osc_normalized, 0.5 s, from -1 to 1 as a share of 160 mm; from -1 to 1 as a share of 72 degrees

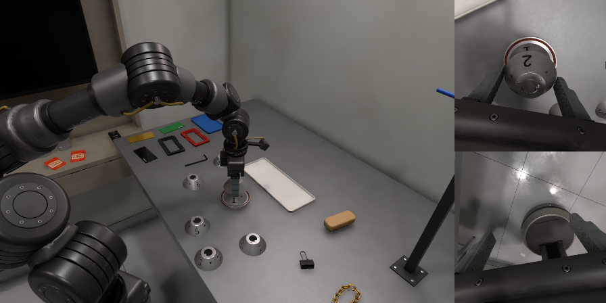R 523 68 184, 0 0 -100, 0 -100 0, 110. L 483 611 69, 0 0 -100, 39 -92 0, 74. Camera 745 -49 674, -33 76 -56, 92 40 0

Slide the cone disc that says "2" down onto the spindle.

[0.000, 0.000, 0.000, 0.000, 0.000, 0.000, -1.00, 0.000, 0.001, -0.019, 0.000, 0.000, 0.000, -0.29]
